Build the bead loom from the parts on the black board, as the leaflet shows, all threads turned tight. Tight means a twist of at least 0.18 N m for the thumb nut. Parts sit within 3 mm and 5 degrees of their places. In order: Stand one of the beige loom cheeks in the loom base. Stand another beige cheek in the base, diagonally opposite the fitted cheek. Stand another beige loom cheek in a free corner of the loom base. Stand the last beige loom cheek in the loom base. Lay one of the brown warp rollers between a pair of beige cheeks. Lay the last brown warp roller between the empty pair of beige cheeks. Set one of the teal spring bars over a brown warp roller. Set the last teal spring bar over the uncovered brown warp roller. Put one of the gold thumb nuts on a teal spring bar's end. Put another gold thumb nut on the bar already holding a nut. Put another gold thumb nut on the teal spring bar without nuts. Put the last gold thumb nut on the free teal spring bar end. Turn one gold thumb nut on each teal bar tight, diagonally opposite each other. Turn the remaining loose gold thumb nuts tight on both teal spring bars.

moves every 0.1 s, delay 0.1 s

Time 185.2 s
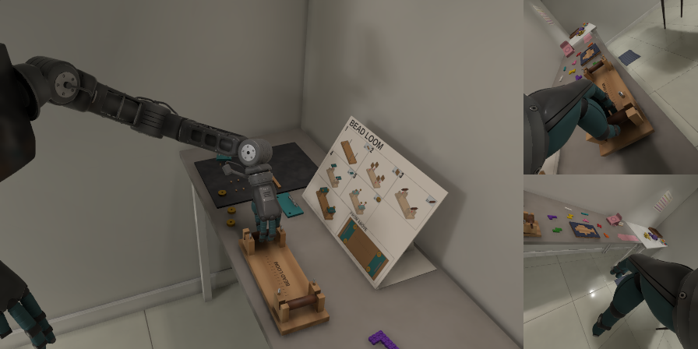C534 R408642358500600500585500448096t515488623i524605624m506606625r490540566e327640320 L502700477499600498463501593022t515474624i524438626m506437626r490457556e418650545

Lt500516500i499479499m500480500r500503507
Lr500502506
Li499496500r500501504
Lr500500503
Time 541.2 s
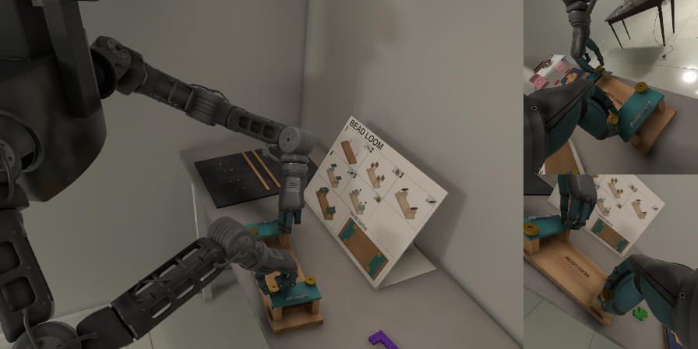C534 R508692421500600500591500542020t515526625i524563625m506560626r490540566e417655354 L517691475500600500509500600019t515471624i524437626m506438625r490460563e457647560

R500500500500502500500t503526491i498488496m500487494r500500497 Lr500500497
R500500500500503500500i498487496r500500497 Li498508498r500499497
R500500500500504500500t503526491i498486496m499486494
R500500501500504500500r500500497 Lr500499497
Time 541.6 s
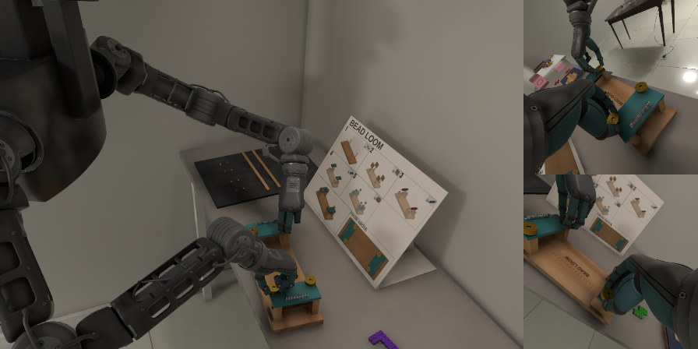C534 R508692421500600500592500540018t514528624i524562625m507560625r490540562e416655354 L517691475500600500509500600018t515471624i524437625m507439625r490459559e457647560

R500500500500504500500t504527491r500500497
R500500500500504500500
R500500501500504500500t505528489i497486494r500501497e501499500 Lr500499499
R500500501500504500500
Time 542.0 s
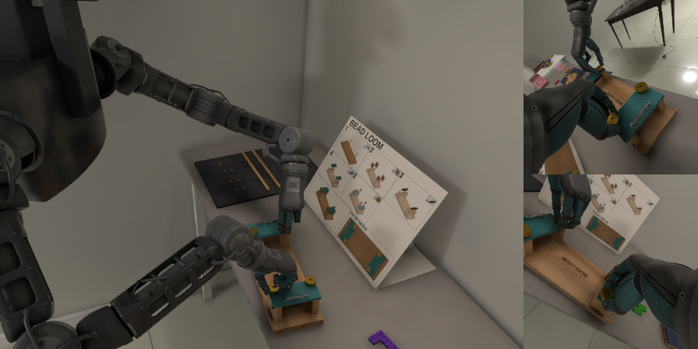C534 R508692421500600500594500534016t514528624i525561625m505558625r490541559e416656355 L517691475500600500509500600018t515471624i524437625m507439625r490458557e457647560

R500500500500504500500t506529489
R500500501500504500500r500501499
R500500501500504500500
R500500500500504500500
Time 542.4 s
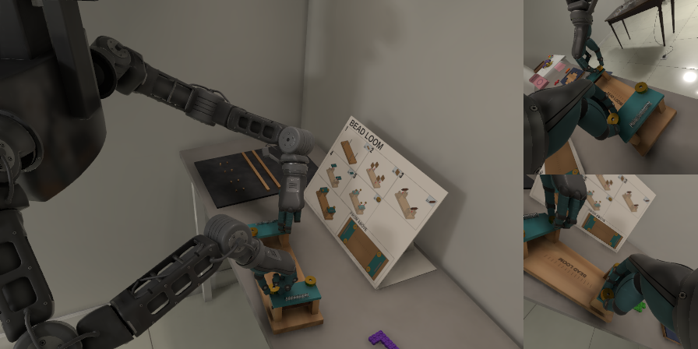C534 R508692421500600500596500529016t513528624i524561625m505558625r490542556e416656355 L517691475500600500509500600018t515471624i524437625m507439625r490457556e457647560

R500500500500504500500
R500500500500503500500
hold
hold
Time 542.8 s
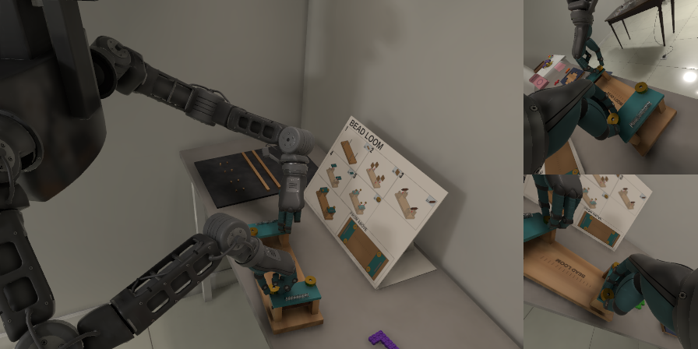C534 R508692421500600500597500524016t512529624i524561625m505558625r490542556e416657356 L517691475500600500509500600018t515471624i524437625m507439625r490457556e457647560

R500500500500502500500
R500500500500503500500t509529489i497485494r500501500
R500500500500504500500
R500500500500504500500
